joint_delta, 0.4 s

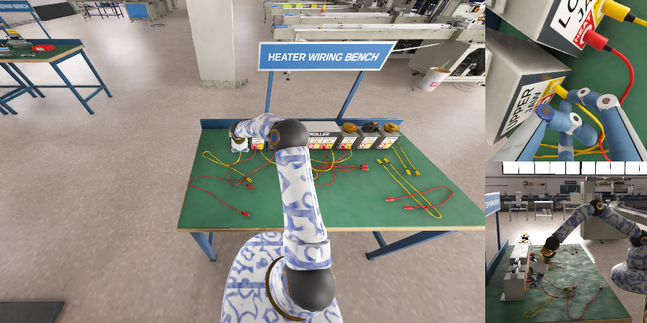R joints -4 51 23 80 -49 33 -129, 699 165 48, 45 -1 -89, -89 -2 -45, 14, tips 0 28 99, 9 5 143, -7 3 141. Torso joints 539. Base. Head 0 49. Camera 18 151 711, 66 0 -75, 0 -100 0

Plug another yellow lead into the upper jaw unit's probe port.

R498495495513496493508496t500500500i494502498m508499495 B500500500
